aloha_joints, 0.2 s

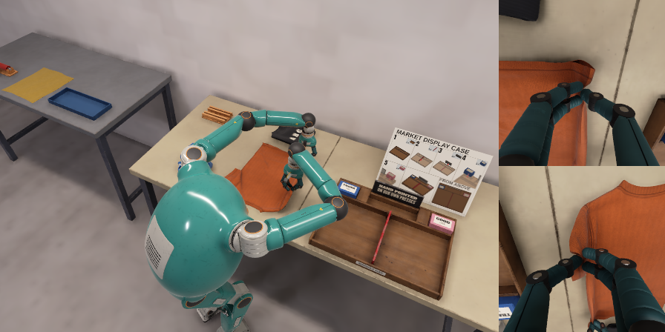R joints 111 40 -65 102 93 -96 -31, 446 7 907, -2 3 -100, -47 88 3, 0, tips 0 -8 144, 12 9 145, -12 7 145. L joints 114 45 -85 53 -78 80 -30, 674 161 857, 4 -8 -100, 47 -88 9, 0, tips 0 6 144, 12 -6 146, -12 -6 146. Torso joints 389. Base. Camera -316 -837 2176, 38 60 -71, 84 -54 -1
[1.990, 0.780, -1.486, 0.927, -1.356, 1.400, -0.516, 0.00, 0.000, 0.006, 0.144, 0.012, -0.006, 0.146, -0.012, -0.006, 0.146, 1.939, 0.691, -1.141, 1.781, 1.630, -1.681, -0.545, 0.00, 0.000, -0.008, 0.144, 0.012, 0.009, 0.145, -0.012, 0.007, 0.145, 0.389, 0.000, 0.000, 0.000]

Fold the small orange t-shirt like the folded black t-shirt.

[1.976, 0.846, -1.469, 1.011, -1.350, 1.367, -0.501, 0.00, 0.000, 0.000, 0.142, 0.012, -0.002, 0.144, -0.012, -0.002, 0.144, 1.982, 0.633, -1.154, 1.764, 1.632, -1.713, -0.494, 0.00, 0.000, -0.004, 0.142, 0.012, 0.004, 0.144, -0.012, 0.005, 0.144, 0.389, 0.000, 0.000, 0.000]
